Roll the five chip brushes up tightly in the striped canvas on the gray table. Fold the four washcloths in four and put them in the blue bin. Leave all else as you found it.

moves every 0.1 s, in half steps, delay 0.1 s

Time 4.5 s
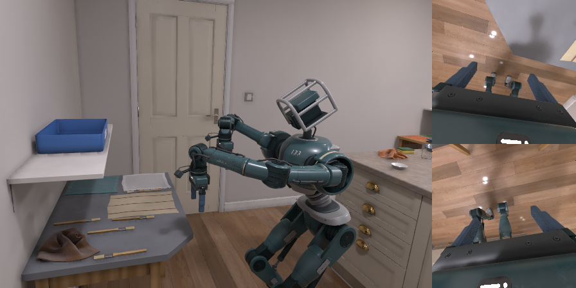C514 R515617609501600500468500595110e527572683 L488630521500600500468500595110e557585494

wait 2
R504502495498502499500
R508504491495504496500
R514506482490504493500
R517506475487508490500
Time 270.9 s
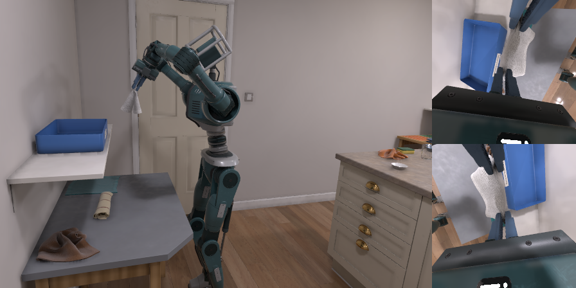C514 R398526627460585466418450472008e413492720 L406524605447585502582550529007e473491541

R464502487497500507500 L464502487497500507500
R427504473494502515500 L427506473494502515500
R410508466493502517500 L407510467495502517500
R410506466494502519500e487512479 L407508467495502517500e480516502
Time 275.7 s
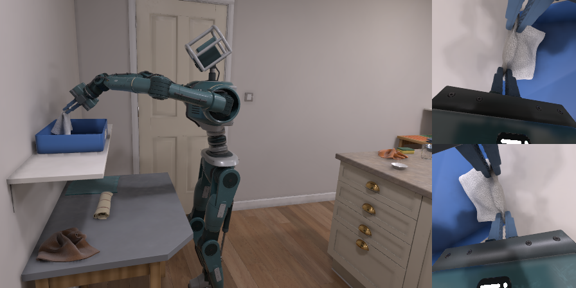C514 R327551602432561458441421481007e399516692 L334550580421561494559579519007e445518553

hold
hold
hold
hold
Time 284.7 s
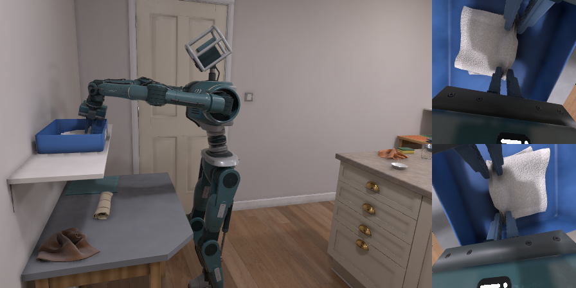C514 R348577609483595474408476470015e397525688 L355576587472595511592524530017e441526557

R502500501500500500507 L502498501500500500507
R504498502 L504498502
R504496502500500500507 L506498502500500500507
R506496502 L504496502
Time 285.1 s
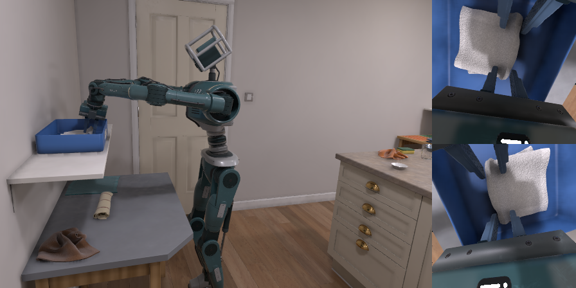C514 R349577610483595474408476470031e397525688 L356575587472595511592524530032e442525557

R506496501 L504496502
R507492503 L507492503
R511488505 L512488503
R514484504 L514484504
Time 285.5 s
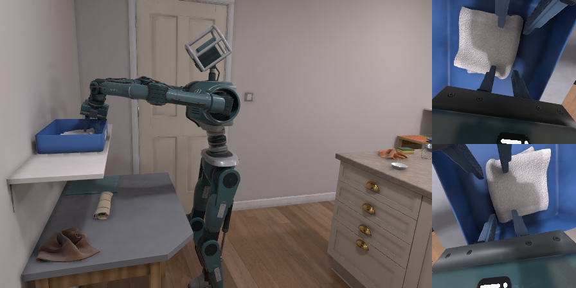C514 R350575610483595474408476470034e397524690 L357574588471595511592524530034e442525556

R512482503e503482508 L511482505
R511478505499500502500 L509478504499500502500
R510474507 L512474503498500504500
R511472505498500504500 L512472503498500504500
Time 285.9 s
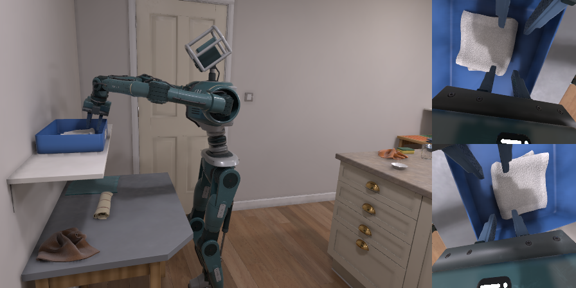C514 R353571611482595474408475471034e397521692 L360570589470595511592525530034e444523554

R509470504499500506500 L510470502498500504500
R509460508499500506500 L512460498498500506500e515470489
R511450511501500509500 L515450495494498508500
R512442514501500509500 L517442496494498508500
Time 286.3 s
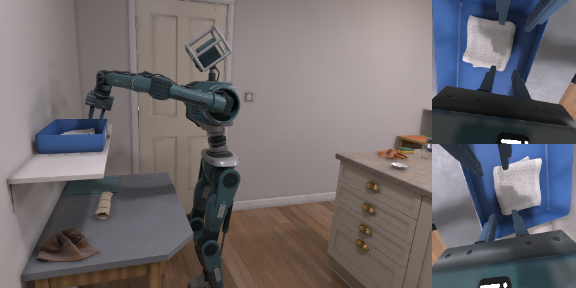C514 R355563613478594474409471471034e398517695 L362562588467594509591529530034e447518551

R511442515501500509500 L517442496495500507500
R511444515500502511500 L515442495494500508500
R510448513500502511500e512466518 L515448495494498508500
R508466508 L510466498
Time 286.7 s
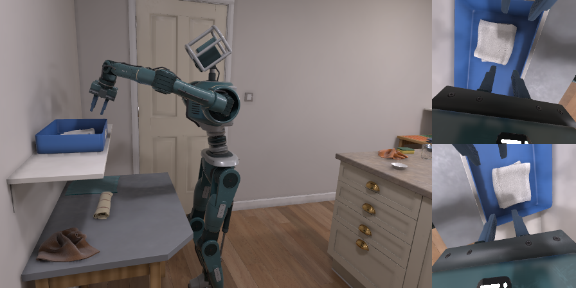C514 R357551616471592474411464471034e400511700 L366550588461592504589536529034e451512549

hold
hold
hold
L500500500
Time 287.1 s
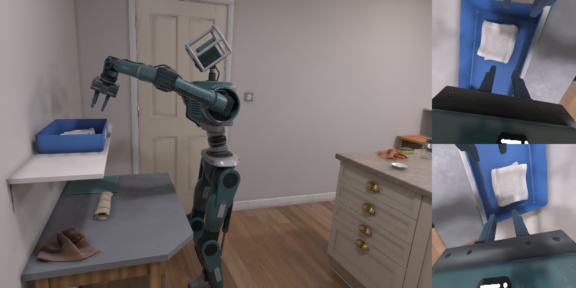C514 R357548616469592474412462472034e401508701 L366547587460591504588538529034e452509548

hold
R514502513 L516500509498500499500
R538504538503500499500 L541504526497500497500
R556502557503502497497 L561502541497500497497e518482488
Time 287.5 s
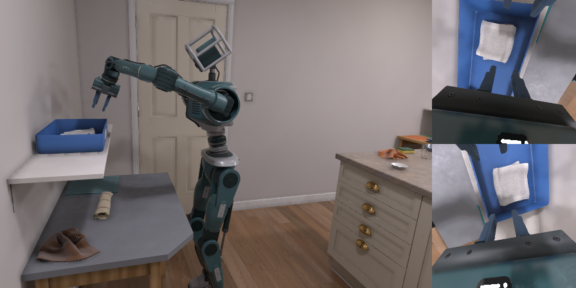C514 R360549618470592474412463471034e401508702 L369547589460592503588537529034e452509548

R563502562503502497500 L567502546499500497500e517480490
R564504560503502497500 L568504544500500496500e516482494
R562506559505502498500 L565506541498500495500
R554520562506502496500e516500559 L557520544498500495497
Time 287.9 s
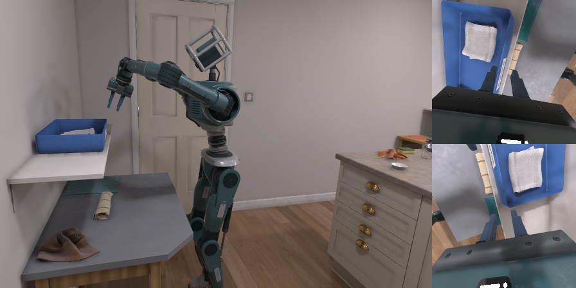C514 R373549631470593477411464472031e403507716 L383548598463593502589535528031e456506546

R540548565504502495500e514514560 L544546549501500494500
R528568568503502493495 L533568551501502492500
R523576568503502493500 L526576550501502492500
R525576569505502493500 L528574551501502494496
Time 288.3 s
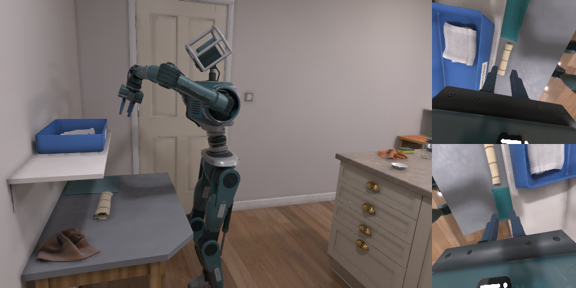C514 R381560645473594480409468472026e406510729 L392558609467594502591531528028e455506547

R528574568505502493500 L531572550501502494500
R521556552 L527556540e481512520
R511528526 L513528521
hold
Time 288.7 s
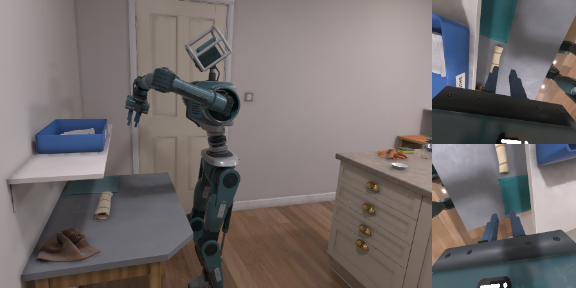C514 R386573657476595482408472473026e410518741 L398572618470595502592528527024e449511551

L499500497
hold
hold
hold
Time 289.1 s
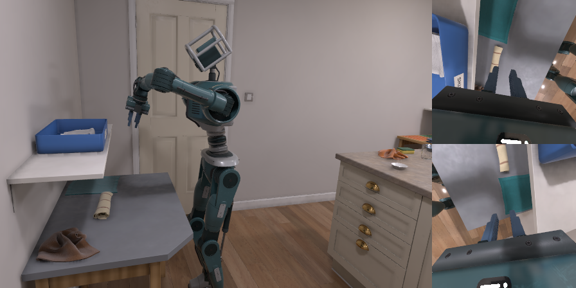C514 R386573657476596482408472473026e410519742 L398572618470595502592528527024e449511552

R497500501
L498498499
hold
L499500502
hold
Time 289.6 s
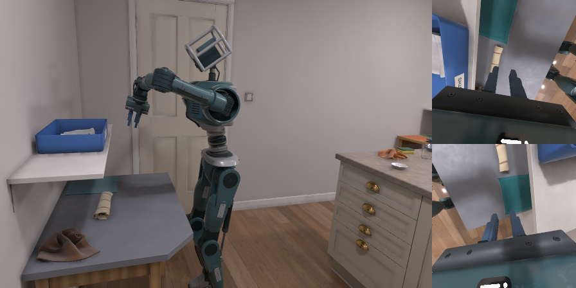C514 R386573658476596482408472472026e410519742 L397572618470595502592528527024e449511552

hold
R500508500e501502498 L500508500e499508502
R500522500e501516498 L500522500e499524502
R500538500e500534500 L500540500e500538500
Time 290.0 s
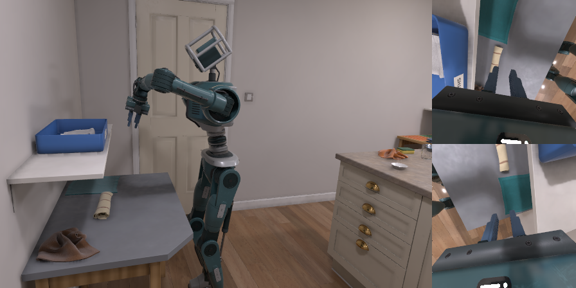C514 R386575658476595482408472473026e410519742 L397573618470595502592528527024e449511552

R500550500e498546499 L500550500e497546501
R500550500e498546499 L500550500e497546501
R500546500e498542499 L500546500e499544502
R500540500e500540500 L500540500e500542500
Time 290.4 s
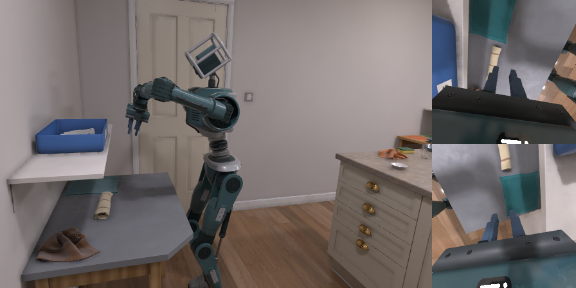C514 R386585658476596482408472473026e410527742 L397583618470595502592528527024e449520552

R500540500e500540500 L500540500e500540500
R500540500e500540500 L500540500e500538500
R500538500e500540500 L500538500e500538500
R500536500e500538500 L500536500e500538500
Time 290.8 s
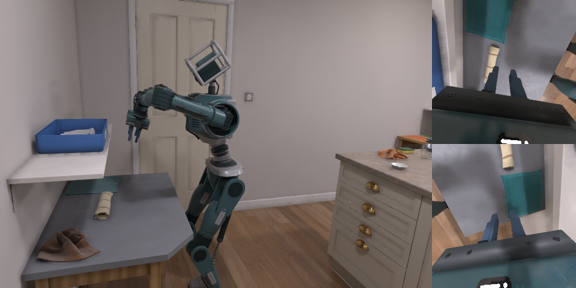C514 R386594658476596482408472472026e410536742 L397592618470595502592528527024e449529552

R500528500e503534499 L500528500e502534501
R500514500e503522499 L500514500e502522501
hold
hold
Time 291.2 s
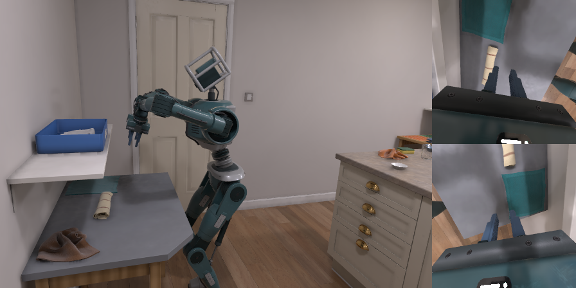C514 R386598658476596482408472473026e411543742 L397597618470595502592528527024e449536552

hold
hold
R493532517503502497497 L494532515503500499500
R483562534504502495496 L489562530503502497497
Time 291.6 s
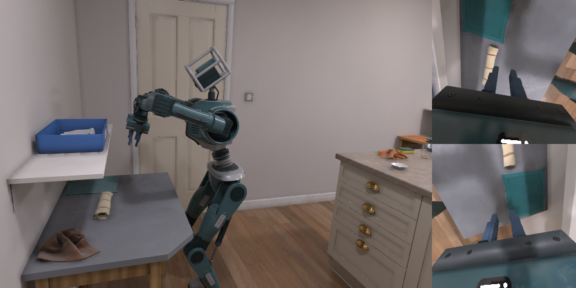C514 R386599658476596482408472473026e411543742 L397597618470595503592528527024e449536552

R478576543504502495500 L484576539505502498500
R479574543505502498500 L484574539504502500500
R481572540507504499500 L484574537504502500500e474540530
R481572540506504496497 L484574537505502498497e476540531
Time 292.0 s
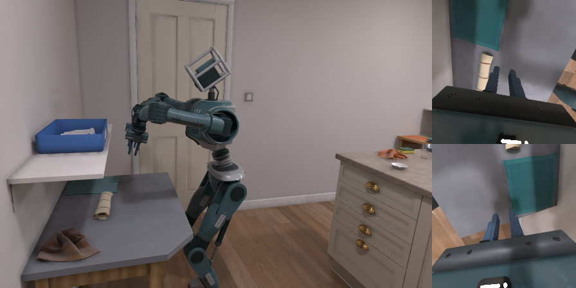C514 R382614667479597487407476473022e412550746 L394613626472596506593526527021e443544557

R480574542506502496500 L484574537507502499500e479544530
R477574538505502498500e503520508 L483572534507502499500
R468572525505502498500e492518492 L474570521504504500500
R457568510504502495500e479518474 L458570506504504500500
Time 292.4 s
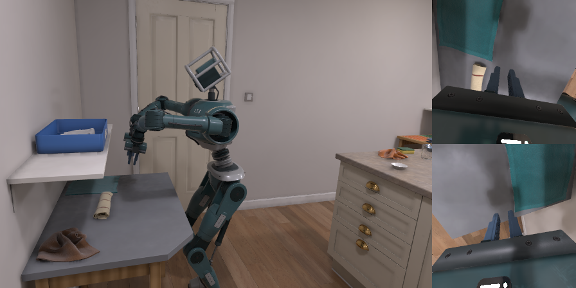C514 R378628674481598491406479474019e413555748 L391627633473596510594523527018e438553564

R451570503505502493500 L451572499505502498500
R451570503504504495497 L451570499505502498497
R451570503504504495500 L452570499507502499500
R452566501504502495500 L452566499507502499500
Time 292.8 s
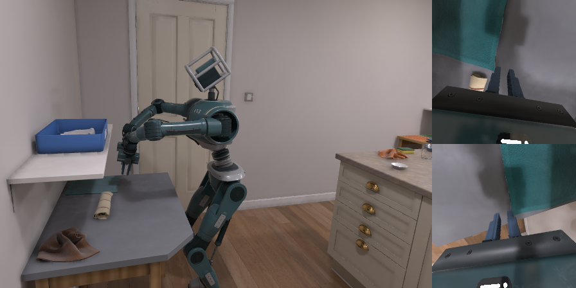C514 R367645676485599495404485475016e408560742 L380644633475596514595521525015e436565569

R455554498 L455556498505502498500
R460544498502500496500 L458544495503502497500
R462536497502500496500 L459536494503500497500
R465534496502500496500 L462534492503500497500
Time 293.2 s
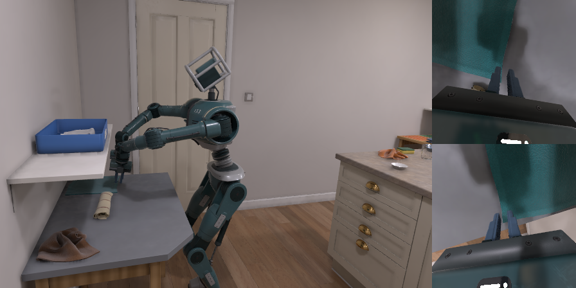C514 R359656676488599497404488475016e403566733 L371654633477596518595518524015e436577576

R477520497 L477522497
R492508499
hold
hold
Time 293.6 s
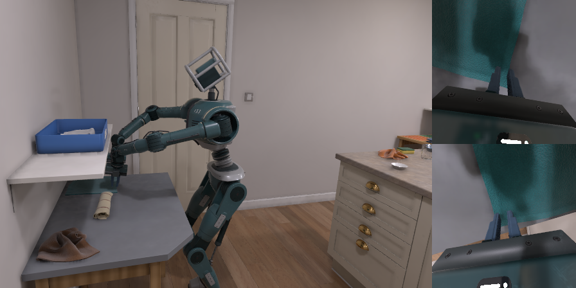C514 R354660676490599498404490475016e401569729 L366659632479596519596517524015e436582581

L498500499
hold
R500504500 L498504499
R500512500e497500492 L496510498
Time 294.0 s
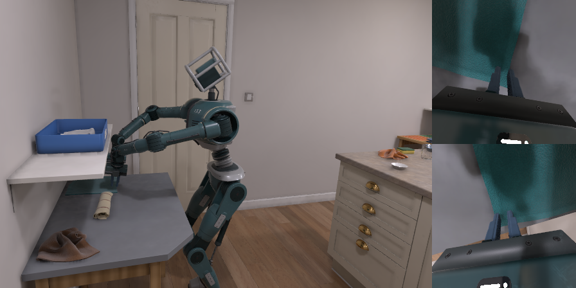C514 R354660676490599498404490475016e401570729 L366659632478596519595517525015e436582581

R500520500 L493516497
R500520500 L491518496
R502518501 L493516497
R500512500 L497512501
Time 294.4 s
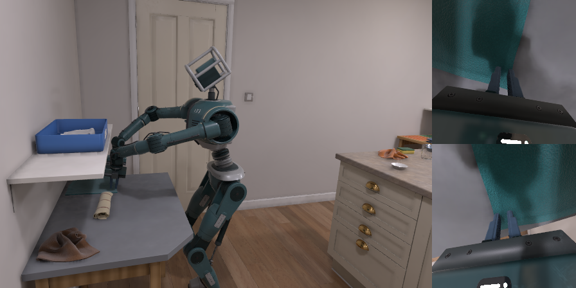C514 R354664676490599498404490475016e401570727 L365662631478596519595517525015e436584583

R500510500 L499508502
R500508500 L500508500
R500506500 L501508498
R500506500
